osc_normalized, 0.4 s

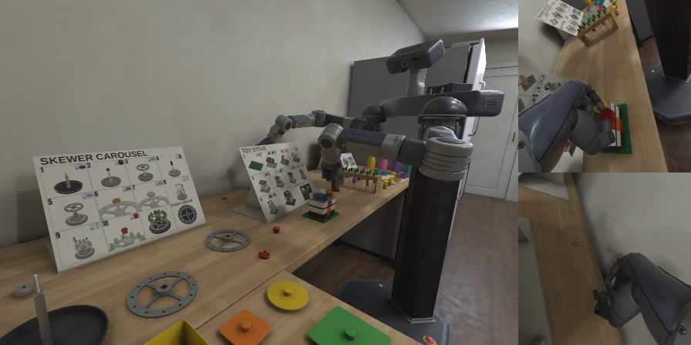R 639 -231 152, 0 0 -100, 100 0 0, 5, tips 18 32 107, 18 62 108, 7 44 74, -10 40 66, -21 39 60. L 391 130 120, -2 -1 -100, 46 89 -2, 8, tips 18 -31 107, 18 -62 108, 7 -45 62, -10 -43 56, -22 -42 51. Base. Camera 764 988 373, -10 -97 -21, -100 9 2

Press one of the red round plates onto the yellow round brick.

[0.001, -0.002, -0.001, 0.000, 0.000, 0.000, 0.88, 0.000, 0.000, 0.000, 0.000, 0.000, 0.000, 0.000, 0.000, 0.000, 0.000, 0.000, 0.000, 0.000, 0.000, 0.000, -0.019, -0.209, 0.005, -0.001, 0.002, -0.443, 1.00, 0.000, 0.000, 0.000, 0.000, 0.000, 0.000, 0.000, 0.000, 0.000, 0.000, 0.000, 0.000, 0.000, 0.000, 0.000, 0.000, 0.000, 0.000]
